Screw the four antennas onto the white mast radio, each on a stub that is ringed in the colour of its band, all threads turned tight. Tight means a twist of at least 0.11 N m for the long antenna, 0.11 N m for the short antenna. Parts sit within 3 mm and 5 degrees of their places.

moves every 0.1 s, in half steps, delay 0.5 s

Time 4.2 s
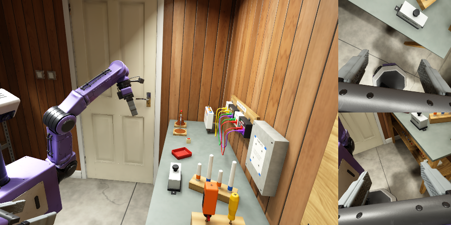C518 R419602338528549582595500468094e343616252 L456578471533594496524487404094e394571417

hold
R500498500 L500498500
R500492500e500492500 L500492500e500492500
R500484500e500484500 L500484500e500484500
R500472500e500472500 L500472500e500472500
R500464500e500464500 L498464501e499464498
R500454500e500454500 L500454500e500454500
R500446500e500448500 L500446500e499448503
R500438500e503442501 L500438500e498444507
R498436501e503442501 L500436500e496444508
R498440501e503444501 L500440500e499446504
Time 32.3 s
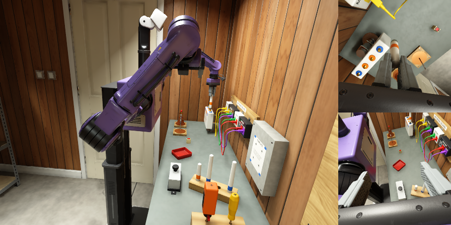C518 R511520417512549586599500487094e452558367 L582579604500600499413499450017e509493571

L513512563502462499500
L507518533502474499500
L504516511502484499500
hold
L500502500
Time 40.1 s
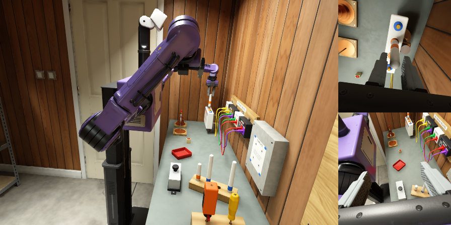C518 R511520417511549586599500487094e452558367 L588587639500600500600500494029e507525619

L500500500500356500500
L500500500499356498500
L500500500499356498500e519478464
L498500501500356500500
L498500501498356501500
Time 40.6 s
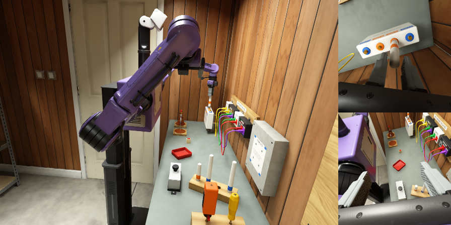C518 R511520417511549586599500487094e452558367 L588587639500600500555500584029e509518613

L501498502498356501500
L500500500500356500500
L500498500500358500500
L500500500500358500500
L500498500500364500500e521496469
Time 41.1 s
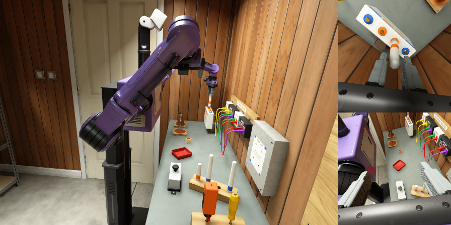C518 R511521417511549586599500487094e452558367 L588587639500600500446500584029e514513605

L500500500500402500500
L500500500
L500502500500482500500
L500500500500496500471
hold
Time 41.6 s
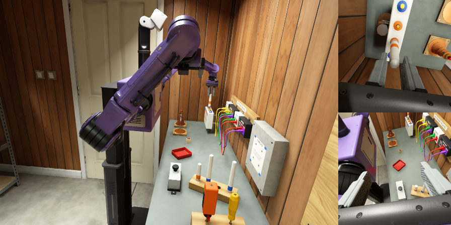C518 R511520417511549586599500487094e452558367 L588587639500600500400500496029e519510596

hold
hold
L500498500500510500500
L500500500500548500500
L500500500500592500500
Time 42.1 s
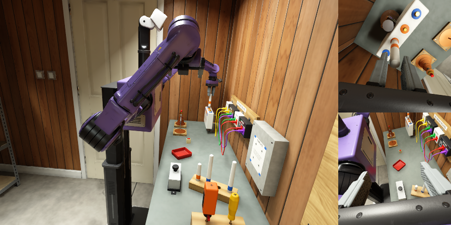C518 R511520417511549586599500487094e452558367 L588587639500600500407500463027e521510593

L500500500500626500500
L500500500500640500500
L500500500500642500500
L500500500498644501500
L498500501498644501500e471518546
L498500501498644501500
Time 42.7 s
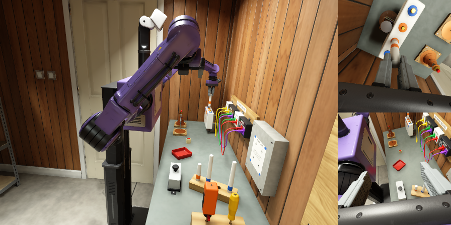C518 R512520417511549586599500487094e452558367 L588587639500600500403500476017e520510595

L498500501500644500500
L498500501500644500500
L498500501500644500500
L498500501500644500500e478532541
L498500501500644500500
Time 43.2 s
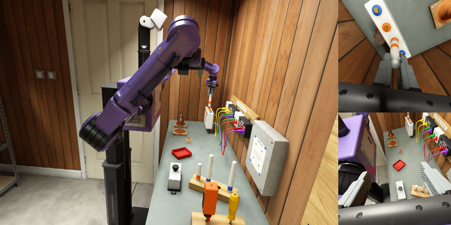C518 R512520417511549586599500487094e452558367 L588587639500600500435500576017e515512603

L498500501500644500500
L498500501500644500500
L498500501500644500500
L499500503500644500500e489536529
L499500503500644500500
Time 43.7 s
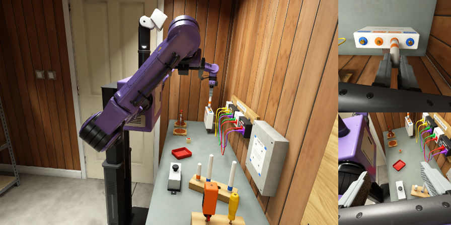C518 R512521417511549586599500487094e452558367 L588587639500600500534500594017e510517611

L499500503500644500500
L499500503500644500500
L501500502500644500500e496536518
L501500502500644500500
L501500502500644500500
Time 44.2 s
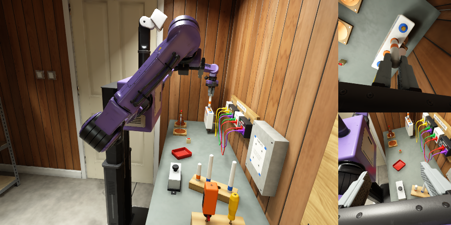C518 R512520417511549586599500487094e452558367 L588587639500600500598500518017e507523618

L501500502500636500500
L501500502500596500500
L501500502500552500500
hold
hold
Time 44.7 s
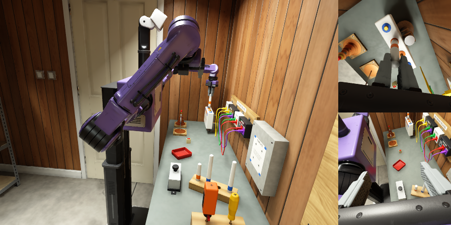C518 R511521417511549586599500487094e452558367 L588588639500600500564500424017e505531622

hold
hold
L501500502500500500500
hold
hold
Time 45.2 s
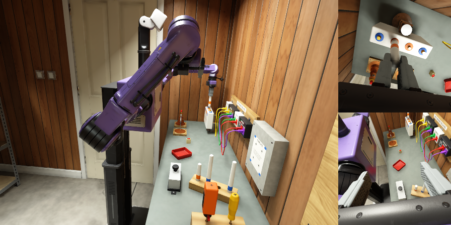C518 R511521416511549586599500487094e452558367 L588588639500600500506500400017e505534624

hold
L501500502500498500512
hold
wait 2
L499500498500482500500
L501500496500438500500
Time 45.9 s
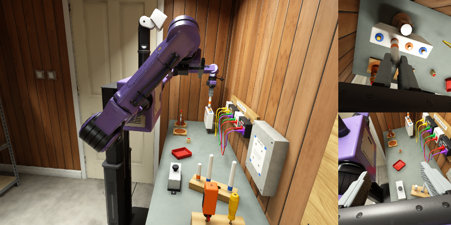C518 R511521416511549586599500487094e452558367 L588588639500600500505500400017e505534624

L501498497500396500500
L502498499500368500500
L500498500500358500500
L500498500500356500500e504472486
L498500501500356500500
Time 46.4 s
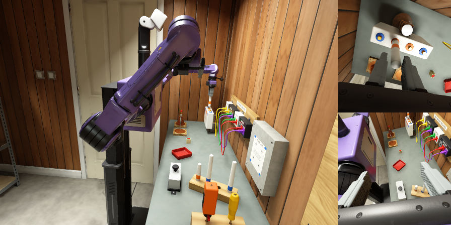C518 R512520417511549586599500487094e452558367 L588588640500600500510500401029e505534624

L498500501500356500500
L498500501500356500500
L500500500500356500500
L500498500500356500500e512468473
L500500500500356500500
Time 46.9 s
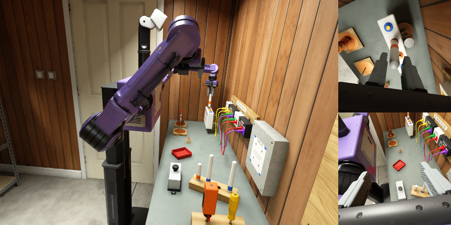C518 R512520417511549586599500487094e452558367 L588587639500600500587500451029e506528621

L500498500498356501500
L500500500498356501500
L500500500500356500500
L500500500500356500500e519474464
L500498500500356500500
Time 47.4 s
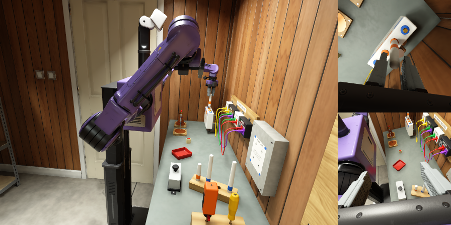C518 R511521417511549586599500487094e452558367 L588588639500600500591500541029e508521616

L500498500500356500500
L500498500500356500500
L500500500500356500500
L500500500500356500500e524488464
L500500500500358500500
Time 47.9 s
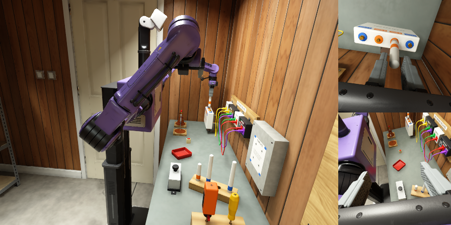C518 R512520417511549586599500487094e452558367 L588588639500600500499500600029e512515608

L500500500500358500500
L498500501500356500500
L500500500499374498500
L500500500499416498500
L500500500
